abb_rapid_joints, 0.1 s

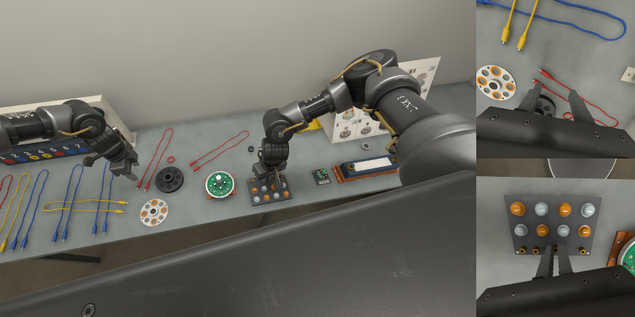R joints 74 27 -121 106 -57 -24 156, 399 -206 833, 0 0 -100, -17 99 0, 10. L joints 82 28 -119 82 -56 -2 51, 539 269 872, 0 -1 -100, 100 -7 0, 53. Torso joints 866. Base. Head -15 60. Camera 115 -17 1545, 48 -13 -87, -26 -97 0
T_ROB_R: MoveAbsJ [74.4,26.8,-120.5,106.2,-56.6,-23.5,156.2], vmax, fine, tool0;
T_ROB_R: g_MoveTo 10.2;
T_ROB_L: MoveAbsJ [82.0,28.4,-119.3,82.1,-56.1,-2.5,51.0], vmax, fine, tool0;
T_ROB_L: g_MoveTo 53.0;
Set_torso [865.6];
Set_base [0.0,0.0,0.0];
Set_head [-15.0,59.9];

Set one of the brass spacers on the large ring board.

T_ROB_R: MoveAbsJ [74.9,27.0,-120.4,106.8,-57.1,-23.3,156.8], vmax, fine, tool0;
T_ROB_R: g_MoveTo 8.8;
Set_base [0.2,0.0,0.0];
